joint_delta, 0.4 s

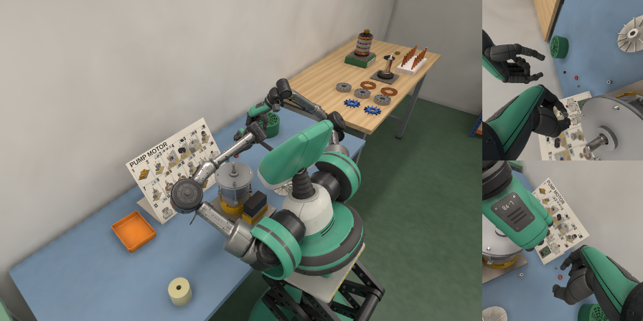R joints 110 62 -46 115 -84 98 -155, 469 -198 284, 0 0 -100, 86 50 0, 20, tips 15 22 124, 15 71 125, 7 43 74, -10 40 66, -22 39 60. L joints 136 20 -79 112 79 -85 14, 463 -63 253, 52 34 -78, -39 91 14, 2, tips 16 -35 124, 16 -59 126, 7 -45 63, -10 -43 56, -22 -42 51. Torso joints 113. Base. Camera -197 633 1056, 51 -55 -66, -75 -66 -3

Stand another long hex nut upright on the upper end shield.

R500501500500500500500499t500499500i500499500m500500500r500500499l500501500 L442526550430602514491498t501493498i501508498m500500500r500500501l501501501 B500500500
